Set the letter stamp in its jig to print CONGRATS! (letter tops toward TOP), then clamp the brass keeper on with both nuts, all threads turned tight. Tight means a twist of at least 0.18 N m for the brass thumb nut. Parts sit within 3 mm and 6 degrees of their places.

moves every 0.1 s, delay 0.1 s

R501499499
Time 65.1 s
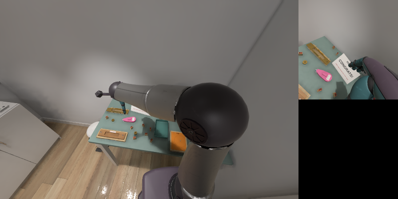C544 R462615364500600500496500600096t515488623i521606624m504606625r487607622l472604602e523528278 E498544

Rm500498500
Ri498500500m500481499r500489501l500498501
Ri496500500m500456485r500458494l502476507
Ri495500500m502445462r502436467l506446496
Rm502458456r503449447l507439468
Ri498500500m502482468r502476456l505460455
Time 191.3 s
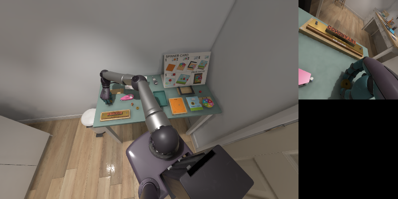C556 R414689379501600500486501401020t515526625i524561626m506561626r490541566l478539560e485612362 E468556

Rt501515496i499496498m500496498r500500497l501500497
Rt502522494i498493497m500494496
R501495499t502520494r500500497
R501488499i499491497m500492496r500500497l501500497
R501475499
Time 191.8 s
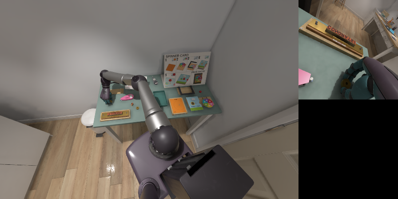C556 R414688379501600500486500401017t515529624i524562625m506561625r490540562l479539557e485612362 E468556

R501463499500499501500r500500497
R500457493500493501500i498490497r500500497l500500498
R499456485500486500500
R496463471499473500500r500501497l500500498
R494471459500462500500
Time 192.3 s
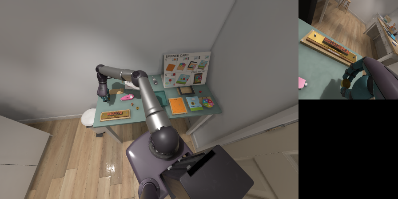C556 R413672375500600500500500400017t515529624i524561625m507561625r490540559l479539553e485602362 E468556

R493481450500452500500e468486485
R492487445500447500500r500501499l500501499e467490483
R492495445500446500500
R493500447500448500500
R495507455500457499500r499501499l500501499
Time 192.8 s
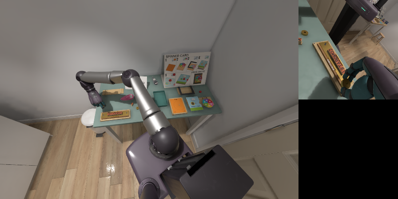C556 R410667355499600500563501422017t515529624i524561626m507561625r490542557l478540552e475597357 E468556

R496512465500467499500
R498514479500480500500
R500513490
R501509497500497500500
hold
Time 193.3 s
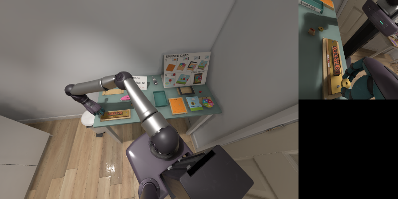C556 R408673344500600500588500452017t515529624i524561626m507561625r490542556l478541551e467597352 E468556

hold
hold
R502504500
R502509500
R502514500
R501514499
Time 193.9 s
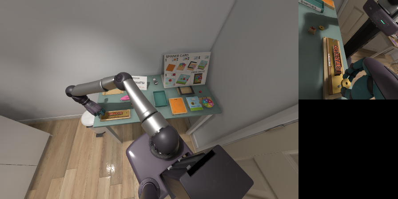C556 R408675344500600500588500452017t515529624i524561626m507561625r490542556l478541551e466598351 E468556

R501512499
R502510500e499511501
R502508500e499510501
R502507500
R501505500
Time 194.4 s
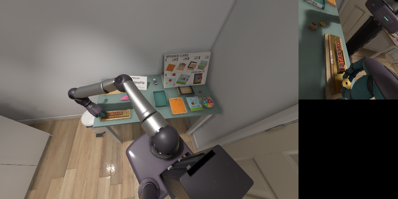C556 R408680344500600500588500452017t515529624i524561626m507561625r490542556l478541551e466602352 E468556

R501505499
hold
hold
hold
R501500500500524501500t503521494i497488496m499491497r500501500l500501500
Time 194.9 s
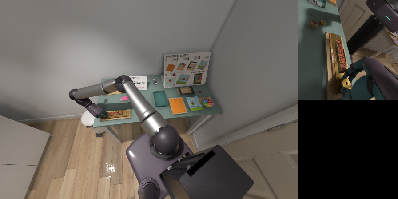C556 R408682344500600500588500452017t515529624i524561625m507561625r490542556l478541551e465603351 E468556

R501500499500548501500t503522493m499490496
R501500500500568501500e543507527
R501500500499573500500
R501500500499574500500
R501500499499574501500i498487495
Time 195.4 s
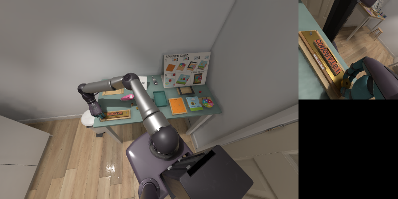C556 R408683344500600501531501405017t516529624i523561626m506561625r490543556l478542551e482604361 E468556

R501500499499574501500
R501500500499575501500
R501500500499575501500
R501500500499574501500
R501501499500569501500
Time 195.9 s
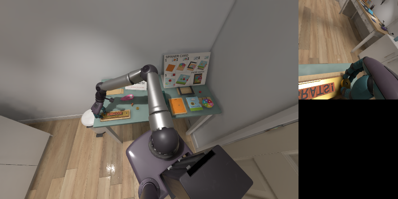C556 R407683343501600501438501421017t516529624i524561625m506560625r490543556l478542551e501594365 E468556

R501501498500564501500
R502501498500558501500
R502501499500554501500
R502500500500551500500
R502500501501548500500
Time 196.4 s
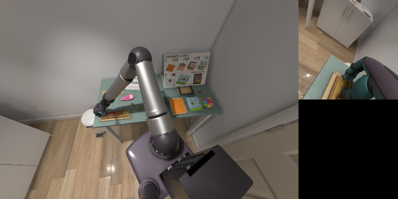C556 R407683343500600499400500510016t514529624i523560625m506561625r490543556l478542551e480555339 E468556

R502500501501546500500
R502500501501545500500
R502500501501544499500
R502500500501540499500
R502500500501535499500
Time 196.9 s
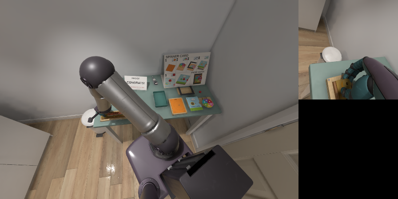C555 R408683344500600499428501570017t515529624i524561625m506560625r490543556l478542551e455550303 E468556

R503501500501531499500
R503501500501530500500e465547392
R502501499501530500500e469569382
R501500499501533500500t500522493m500493497e476592382
R500499499501537500500
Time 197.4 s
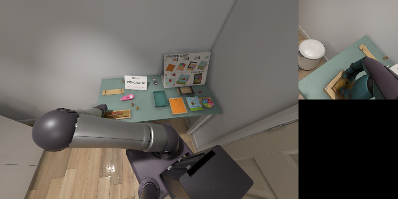C555 R408682345499600499467501594016t517529624i524561625m506559624r490543556l478542551e441569260 E468556

R500498499501541500500
R500499500501547500500
R501499500500556499500
R501499500500554499500t502512497i499493498m500495498
R502499500501537499500t501501500i500499500m500499500
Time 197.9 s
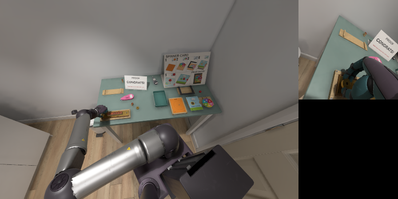C555 R408682345499600499524501597017t513529624i524561625m506561625r490543556l478542551e439599242 E468556

R502499500501518499500t501498500i500502500m500501500
Rt502496500i500504500m500503500e499506502
Rt502493500i500509500m500509500r500499502l500499501
Rt502493500i500509500m500509500r500498503l501498503
Rt501497500i500506500r501497505l501498506
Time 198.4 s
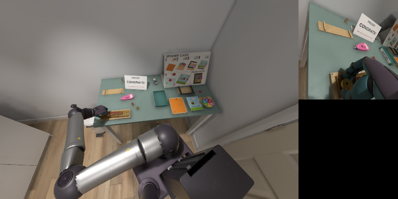C555 R408681345500600500555500584029t514523625i524567625m506567625r490542557l478541552e437605245 E468556

Rt500501500m500502500r500499506l501499504
Rt500502500
Rr500500504l500500502
Rr500500502
Rr500500502
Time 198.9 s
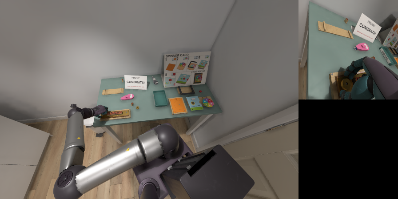C555 R408681345500600500555500584034t515522625i524571625m506571625r490540564l478540557e437605245 E468556

Rl500500501
hold
Rl501500501
hold
R501497500500489500500
R500493499500468501500l500499501
R500490498500450501500
R502490498500446500500e512435500
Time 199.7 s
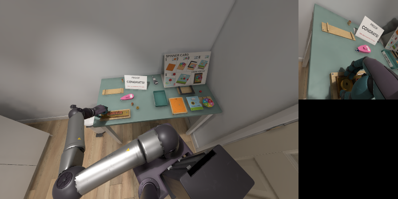C555 R408680345500600500544500590034t515522625i524571625m506571625r490541566l479539559e438603243 E468556

R503493499501449500500e510422524
R503495500501455500500
R502497500501461501500
R502497500501468501500
R502498500500472500500
